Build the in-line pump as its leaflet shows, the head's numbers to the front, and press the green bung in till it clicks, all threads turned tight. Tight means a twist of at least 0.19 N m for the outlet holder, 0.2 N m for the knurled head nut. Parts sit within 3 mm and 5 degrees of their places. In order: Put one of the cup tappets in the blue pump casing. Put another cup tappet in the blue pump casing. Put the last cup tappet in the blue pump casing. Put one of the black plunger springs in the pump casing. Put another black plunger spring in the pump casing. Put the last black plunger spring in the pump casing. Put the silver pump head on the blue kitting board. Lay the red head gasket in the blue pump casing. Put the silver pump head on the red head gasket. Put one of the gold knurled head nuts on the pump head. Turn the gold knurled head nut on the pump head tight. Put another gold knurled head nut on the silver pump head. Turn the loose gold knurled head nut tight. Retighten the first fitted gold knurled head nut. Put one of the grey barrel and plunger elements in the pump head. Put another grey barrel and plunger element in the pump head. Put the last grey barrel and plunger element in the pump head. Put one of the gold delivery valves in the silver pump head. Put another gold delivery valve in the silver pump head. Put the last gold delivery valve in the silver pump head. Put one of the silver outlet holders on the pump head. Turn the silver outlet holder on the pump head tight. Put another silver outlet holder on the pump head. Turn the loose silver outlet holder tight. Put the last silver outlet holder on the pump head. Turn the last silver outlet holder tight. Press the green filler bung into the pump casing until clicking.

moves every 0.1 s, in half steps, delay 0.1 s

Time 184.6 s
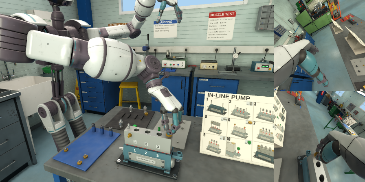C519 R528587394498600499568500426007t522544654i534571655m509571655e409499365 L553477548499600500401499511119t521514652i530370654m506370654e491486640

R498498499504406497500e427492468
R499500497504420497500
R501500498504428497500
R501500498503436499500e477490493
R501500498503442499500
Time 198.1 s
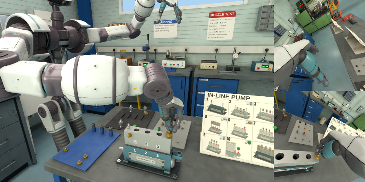C519 R529588395501600501576499565000t522565650i536570656m508572655e400523363 L553477549499600500401499511119t521514652i530370654m506370654e491486640

Rm499496499
hold
Rt498482505i499498499m499498500
R494522490t497475505i500502499m499502499
R495510488498502504500t498470506i501504499m500504499e495492497
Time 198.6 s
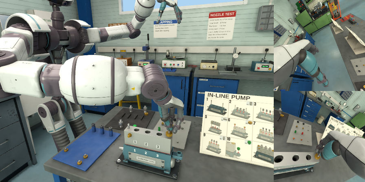C519 R529588395501600501577499564000t521564648i536569656m506570655e399523363 L553477549499600500401499511119t521514652i530370654m506370654e491486640

R495500488t498467507i501503500e496486496
R493490487499500502500t498464508i500501500m501502500
R488496489500476500500t498467507i498500500m501500500e509512509
R490504488499442502500t498470506m501499501e539524524
R499506497500420500500t500505500m501499500e575520538
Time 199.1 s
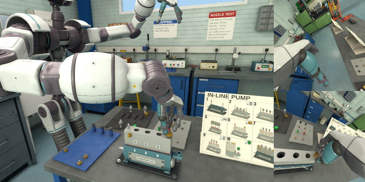C519 R528585393500600500568500573024t520528655i535572655m507574654e400522363 L553477548500600500401500511119t521514652i530370654m506370654e491486640

R505508503501408503500t500516498i499499500m501499500
R507504504501402503500t500517498m501499500
R504502506498400504500e619486571
R500506504498416504500m500499500
R499508502498452504500t501502499
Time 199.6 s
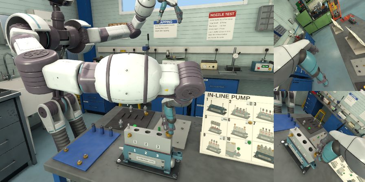C519 R529586393502600500489500599009t520543654i534572655m509572655e423524377 L553477548499600501401499511119t521514652i530370654m506370654e491486640

R498514499m500499500
hold
hold
hold
Rm501500500
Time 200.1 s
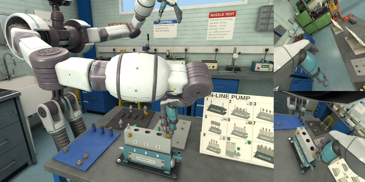C519 R529587393501600500476500597007t521544653i534572655m509571655e431523382 L553477548500600501401500511119t521514652i530370654m506370654e491486640

R500510500t500502501i500496500m500497500
R498516499t500504500i500494499m500495500
R499522497t500505500i500493499
R500530496t500501500m500496501
R500534496499506502500t501508497i499498499m500499499
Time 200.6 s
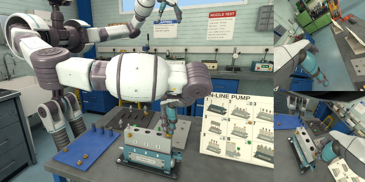C519 R529587394501600500476500597000t521545654i534565655m509566653e431523383 L552477549500600500401500511119t521514652i530370654m506370654e491486640

R500534496499520502500
R499534493499532502500m500501500e464514473
R499530493499538502500t501509498e457512469
R498530495500538500500t502509498i499498499m500499501e454516470
R498528495500538500500t502510498e454516472
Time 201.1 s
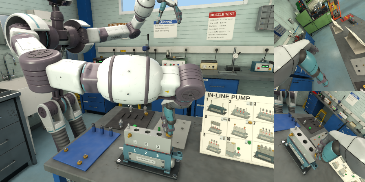C519 R529588394500600500497500600000t520547653i533565654m509566651e425525378 L553478548499600501401499511119t521514652i530370654m506370654e491486640

R505504498500502500500t502510497i499497499 L506502496
hold
Rt502512496i499495499m500498500
R503508499500500500500
Rt502514496i498494498m499496499
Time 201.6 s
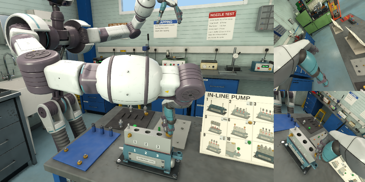C519 R529588393500600500498500600000t521547653i534566655m509567653e425524378 L553478548500600501401500511119t521514652i530370654m506370654e491486640

R502508501
R502506501t502516495i498493497
R503504499t503517494m500495498
R501502498
R500502500500502500500t503518493i498491496m500494497
